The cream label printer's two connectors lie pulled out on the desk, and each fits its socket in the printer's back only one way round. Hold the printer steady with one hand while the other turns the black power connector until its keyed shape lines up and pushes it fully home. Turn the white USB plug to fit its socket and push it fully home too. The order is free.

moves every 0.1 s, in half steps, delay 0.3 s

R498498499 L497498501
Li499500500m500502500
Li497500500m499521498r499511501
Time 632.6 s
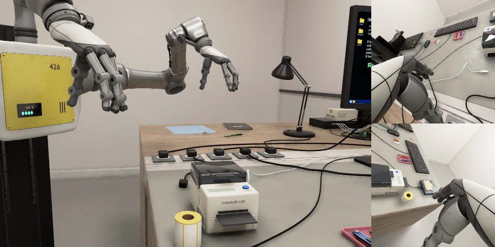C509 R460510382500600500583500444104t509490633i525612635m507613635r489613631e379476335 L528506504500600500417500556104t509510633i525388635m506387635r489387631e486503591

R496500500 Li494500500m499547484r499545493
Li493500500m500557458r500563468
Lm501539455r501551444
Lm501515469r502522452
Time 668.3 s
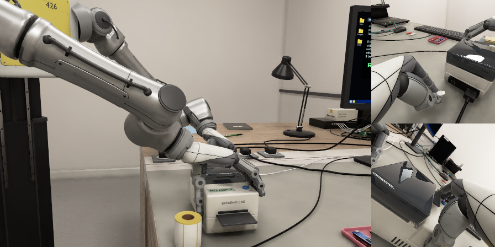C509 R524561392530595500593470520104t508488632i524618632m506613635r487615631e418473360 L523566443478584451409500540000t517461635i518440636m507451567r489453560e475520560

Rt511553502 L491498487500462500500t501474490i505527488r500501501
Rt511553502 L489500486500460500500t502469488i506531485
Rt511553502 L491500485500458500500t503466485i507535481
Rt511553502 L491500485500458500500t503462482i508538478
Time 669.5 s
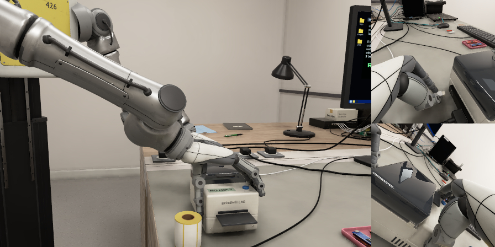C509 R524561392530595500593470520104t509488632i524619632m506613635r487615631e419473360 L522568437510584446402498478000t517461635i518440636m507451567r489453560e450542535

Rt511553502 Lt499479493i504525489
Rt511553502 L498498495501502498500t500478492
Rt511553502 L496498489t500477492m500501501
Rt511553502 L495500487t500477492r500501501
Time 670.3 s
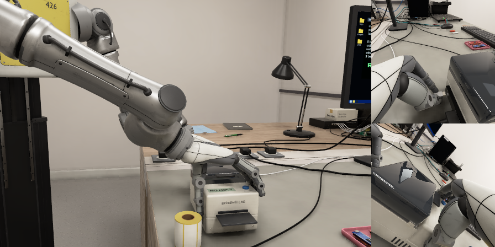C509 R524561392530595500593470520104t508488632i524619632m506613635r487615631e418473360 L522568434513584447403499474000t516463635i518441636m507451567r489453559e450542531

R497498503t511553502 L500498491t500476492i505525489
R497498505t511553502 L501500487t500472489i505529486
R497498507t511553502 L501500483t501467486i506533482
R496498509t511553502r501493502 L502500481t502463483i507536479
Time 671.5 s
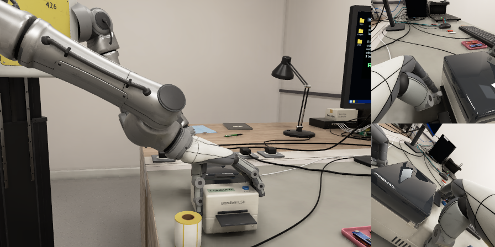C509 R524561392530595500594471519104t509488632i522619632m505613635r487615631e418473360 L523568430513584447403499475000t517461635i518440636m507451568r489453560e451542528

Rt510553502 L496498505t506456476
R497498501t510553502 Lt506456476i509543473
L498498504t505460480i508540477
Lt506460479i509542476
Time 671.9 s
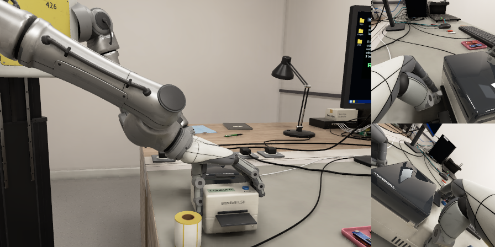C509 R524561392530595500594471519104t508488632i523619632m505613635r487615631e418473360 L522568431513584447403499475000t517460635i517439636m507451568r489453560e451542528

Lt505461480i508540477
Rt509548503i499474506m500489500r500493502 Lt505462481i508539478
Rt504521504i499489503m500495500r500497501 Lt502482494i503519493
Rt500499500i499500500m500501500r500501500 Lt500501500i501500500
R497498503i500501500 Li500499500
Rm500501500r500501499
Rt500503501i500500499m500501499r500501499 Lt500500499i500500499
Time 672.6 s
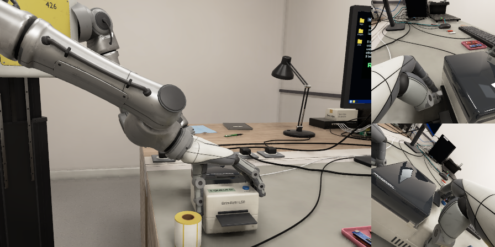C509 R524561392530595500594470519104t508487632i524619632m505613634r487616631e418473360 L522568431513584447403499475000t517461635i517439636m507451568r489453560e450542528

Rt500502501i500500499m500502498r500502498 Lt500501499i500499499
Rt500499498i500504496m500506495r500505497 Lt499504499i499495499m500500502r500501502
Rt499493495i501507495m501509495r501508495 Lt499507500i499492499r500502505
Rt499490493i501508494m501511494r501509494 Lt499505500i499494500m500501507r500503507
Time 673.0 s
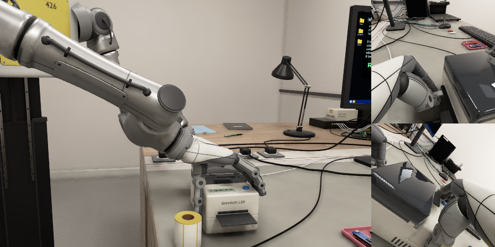C509 R524561392530595500593470520104t508483630i523621631m505615634r487617630e418473360 L522568431513584447403499475003t516463635i517437636m507451568r489453560e450542529

Rt499494496i501504497m501506496r501505496 Li500498500m500501504r500502507
Rt500498499i501500500m500502499r500501499 L497496501i500501500m500501507r500501505
Ri500498502m500499501 Lt500499500m500500506r500500503
R497486503t500498500i500497502 L497486507m500500506r500500502
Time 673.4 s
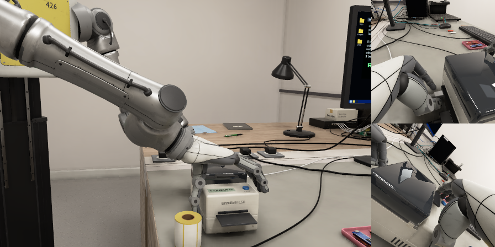C509 R524561392530595500593470520104t507478627i524628625m506625628r488625624e418473360 L522568431513584447403499475012t515469634i517430635m507452571r489456565e450542529

R497468503 L495470515m500500502
R497448503 L493450525m499500501e512494517
R495438502 L493438534e516492523
R495428502 L493432539m500500501e515492525
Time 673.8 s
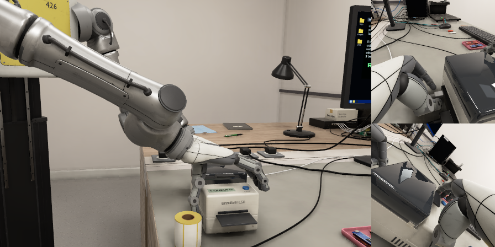C509 R524561392530595500593470520104t507478627i525628626m506626627r488626623e418472360 L522568431513584447403499475011t515469634i517430635m507453578r489457570e450542529

R495420502 L492432542e511492523
R496422505 L491440540e511494520
R497428503 L491448533e512494517
R495440502 L494466522
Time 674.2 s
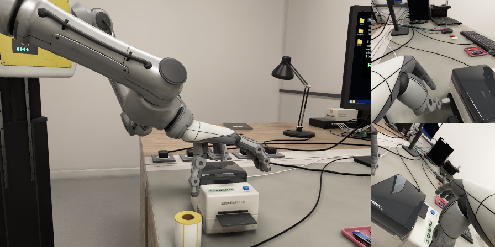C509 R524549392530595500593470520104t507477626i525626626m506626627r488626623e417465356 L521556438513583446403499475010t515468634i517430635m507453580r489457571e452541534

R495448502 L498484510
R497466503
hold
hold
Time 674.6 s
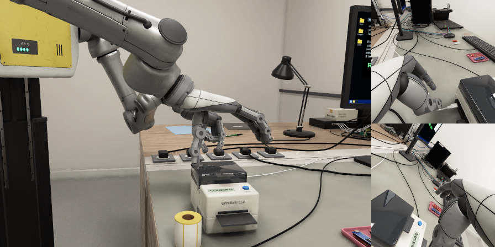C509 R524534392530595500593470520104t507477626i525626626m506626627r488626623e416453354 L520546444513584446403499475010t515468634i517430635m507453580r489457571e453540538

hold
hold
hold
R495498502
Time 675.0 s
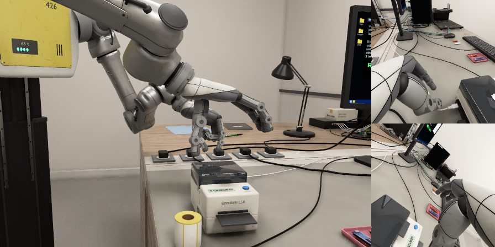C509 R524530392530595500593470520104t507477626i525626626m506626627r488626623e416450353 L520546445513584447403499475010t515468634i517430635m507453580r489457571e454540538

L499498502
hold
hold
L497498501
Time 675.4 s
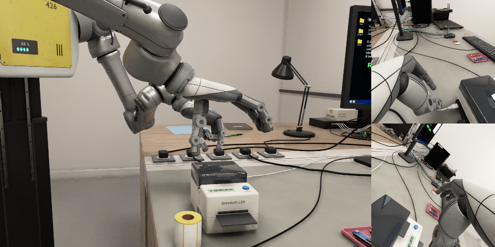C509 R524530392530595500593470520104t507477626i525626626m506626627r488626623e416450353 L520546445513584447403499475010t515468634i517430635m507453580r489457571e454540538

hold
hold
hold
hold
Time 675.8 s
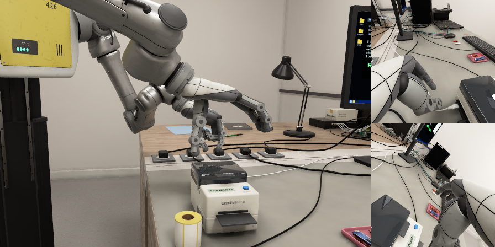C509 R524530392530595500593470520104t507477626i525626626m506626627r488626623e416450353 L520546445513584447403499475010t515468634i517430635m507453580r489457571e454540538

done
